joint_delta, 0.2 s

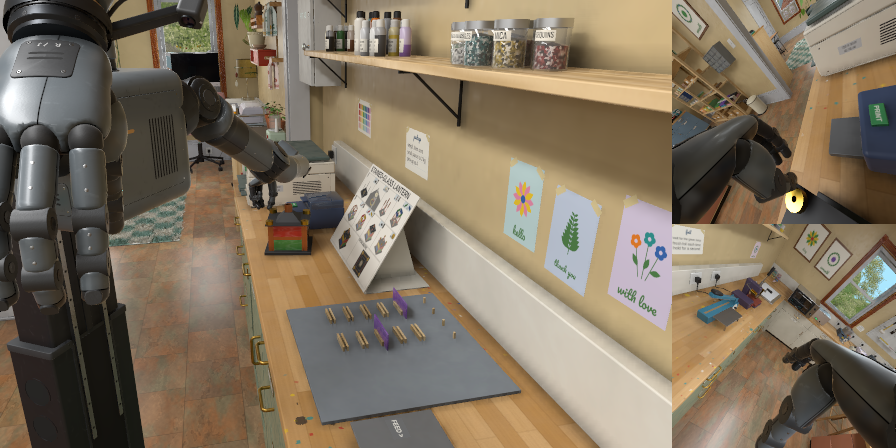R joints 61 114 -43 97 -100 91 -117, 478 -499 530, -1 0 -100, 50 -87 -1, 96, tips 17 -13 122, 29 106 123, 6 107 125, -18 107 121. L joints 18 49 123 40 -77 -63 73, -67 826 123, 0 1 -100, 96 -28 -1, 21, tips 18 -30 123, 25 -68 124, 6 -68 124, -13 -41 66. Torso joints 848. Base. Camera 739 -763 660, -31 89 -32, 95 33 0

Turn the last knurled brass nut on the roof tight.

R500501499499500499499500t500500500 L505504488483496493519503t500503501i500500500m500501500r500500499 B500500500
